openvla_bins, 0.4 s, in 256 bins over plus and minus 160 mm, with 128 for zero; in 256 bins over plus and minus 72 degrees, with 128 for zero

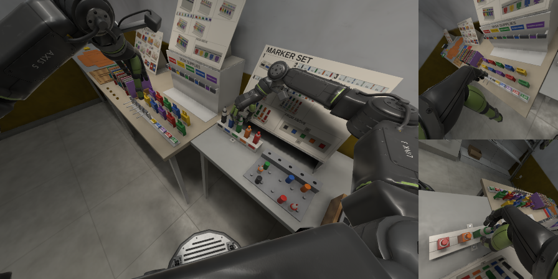R 144 -87 623, 0 66 75, -100 5 -4, 27, tips 15 26 124, 24 68 125, 6 68 125, -10 40 66, -22 39 59. L -212 -171 444, 0 66 75, 22 74 -64, 96, tips 15 12 123, 21 -106 124, 4 -106 125, -13 -107 122, -28 -104 102. Base. Camera 523, 0 -66 -75

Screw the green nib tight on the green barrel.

128 127 128 128 87 81 47 128 131 128 128 124 128 128 124 128 128 128 128 128 128 128 128 128 128 128 128 128 255 128 128 128 128 128 128 128 128 128 128 128 128 128 128 128 128 128 128
